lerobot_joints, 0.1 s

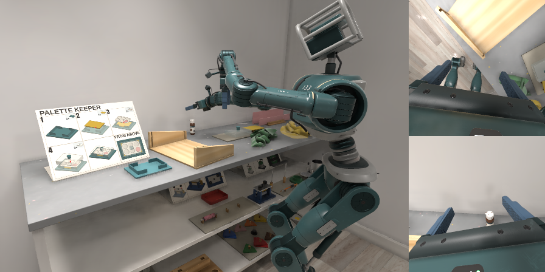R joints 65 46 -62 88 5 -71 -111, 683 -379 194, 82 -48 -31, -48 -87 8, 110. L joints 96 1 -66 74 89 -115 75, 449 -42 266, 0 0 -100, 0 -100 0, 110. Torso joints 333. Base. Camera 319 1140 447, 19 -94 -27, -98 -19 0
{"right_j1.pos": 65.2, "right_j2.pos": 45.9, "right_j3.pos": -62.3, "right_j4.pos": 87.6, "right_j5.pos": 4.7, "right_j6.pos": -70.8, "right_j7.pos": -110.7, "right_grip.pos": 100, "left_j1.pos": 96.0, "left_j2.pos": 0.9, "left_j3.pos": -66.0, "left_j4.pos": 74.5, "left_j5.pos": 89.4, "left_j6.pos": -114.8, "left_j7.pos": 74.6, "left_grip.pos": 100, "t1.pos": 333.2, "forward.pos": 0.0, "left.pos": 0.0, "turn_left.pos": 0.0}

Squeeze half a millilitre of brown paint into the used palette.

{"right_j1.pos": 65.2, "right_j2.pos": 43.6, "right_j3.pos": -62.0, "right_j4.pos": 85.8, "right_j5.pos": 6.7, "right_j6.pos": -78.2, "right_j7.pos": -107.4, "right_grip.pos": 100, "left_j1.pos": 96.0, "left_j2.pos": 0.9, "left_j3.pos": -66.0, "left_j4.pos": 74.4, "left_j5.pos": 89.5, "left_j6.pos": -114.8, "left_j7.pos": 74.6, "left_grip.pos": 100, "t1.pos": 332.4, "forward.pos": 0.0, "left.pos": 0.0, "turn_left.pos": 0.0}
